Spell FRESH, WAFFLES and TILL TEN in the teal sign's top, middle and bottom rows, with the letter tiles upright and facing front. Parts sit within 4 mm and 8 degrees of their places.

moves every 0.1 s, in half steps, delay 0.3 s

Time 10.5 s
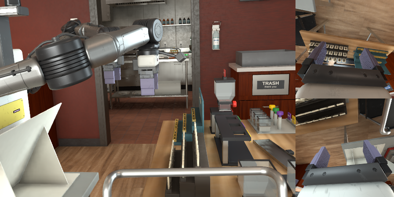C511 R499541481500600500488500401094e454511415 L460542557500600500512500599094e409489620

hold
B500503500
B500513500
B500526500
B499539500
B499549500
B500558499
B500564499
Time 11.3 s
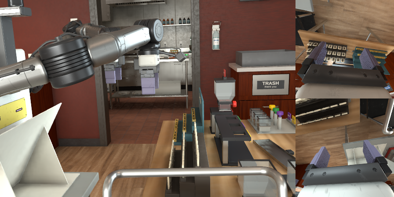C511 R500541490500600500488500401094e455511424 L461542565500600500512500599094e410489629

B499567499
B499567500
B499565500
B499560500
B499552499
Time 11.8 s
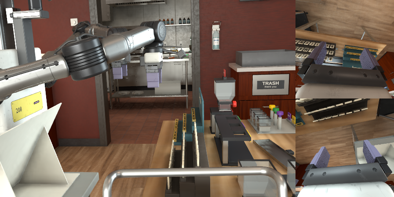C511 R503541519500600500488500401094e457511449 L464542594500600500512500599094e413489654

B500542499
B500531500
B500518500
B500506499
B500500493
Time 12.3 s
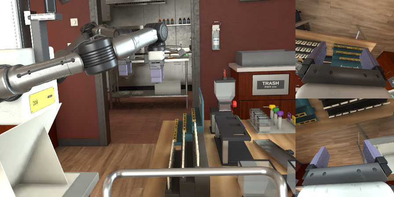C511 R506541546500600500488500401094e461511478 L468542622500600500512500599094e416489683

B500499483
B500500472
B500500462
B500500452
B500500443
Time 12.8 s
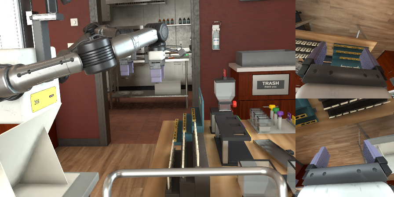C511 R506541543500600500484500401094e458511478 L471542620500600500516500599094e422489686

B500501435
B500501430
B499500425
B500500420
B500500417
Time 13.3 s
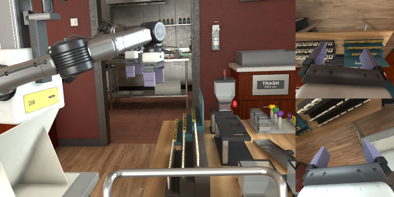C511 R500541514500600500464500407094e440511461 L482542597500600500537500593094e449489671

B500500415
B500500416
B500500417
B500500420
B500500424
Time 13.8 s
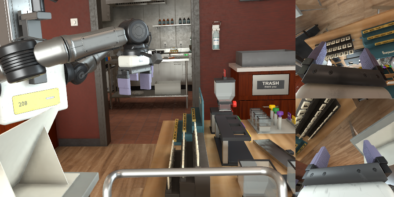C511 R483541477500600500438500422094e410511444 L490542562500600500562500578094e479489642

B500500430
B500500436
B500500444
B500500452
B500500462
